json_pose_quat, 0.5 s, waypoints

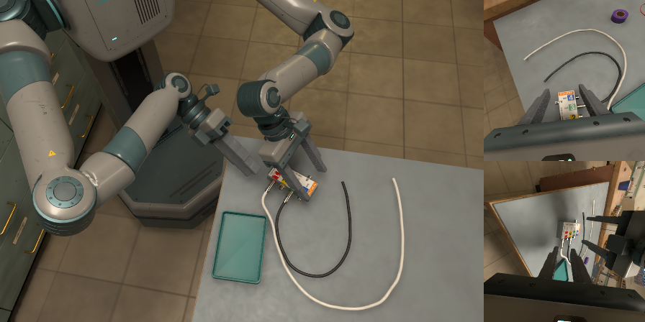R 569 -9 58, 81 19 -56, 54 15 83, 30. L 690 75 61, 55 15 -82, 27 -96 0, 74. Camera 908 -298 911, -38 29 -88, 66 75 -3
{"right": {"position": [0.569, -0.009, 0.058], "rotation": [0.297, 0.542, 0.697, 0.365], "gripper": 0.030}, "left": {"position": [0.690, 0.075, 0.061], "rotation": [0.042, -0.945, -0.128, -0.298], "gripper": 0.074}}

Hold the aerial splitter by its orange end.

{"left": {"position": [0.698, 0.076, 0.019], "gripper": 0.062}}
